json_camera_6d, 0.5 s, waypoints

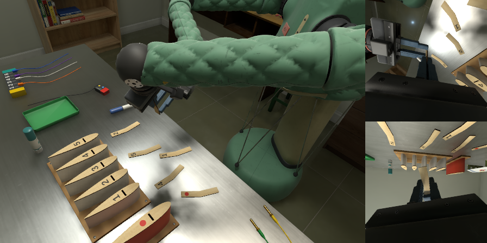R -74 -46 749, -57 79 -22, 82 54 -18, 17. L -87 -56 701, 2 28 96, -57 79 -22, 2. Camera 634, 7 -72 -69
{"right": {"position": [-0.074, -0.046, 0.749], "rotation": [0.022, 0.278, 0.960, 0.821, 0.543, -0.176], "gripper": 0.017}, "left": {"position": [-0.087, -0.056, 0.701], "rotation": [0.820, 0.544, -0.180, -0.572, 0.790, -0.220], "gripper": 0.002}}

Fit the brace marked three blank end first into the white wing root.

{"right": {"position": [-0.073, -0.046, 0.749], "rotation": [0.026, 0.275, 0.961, 0.822, 0.541, -0.177], "gripper": 0.032}, "left": {"position": [-0.087, -0.056, 0.701], "rotation": [0.820, 0.543, -0.181, -0.571, 0.791, -0.218], "gripper": 0.000}}
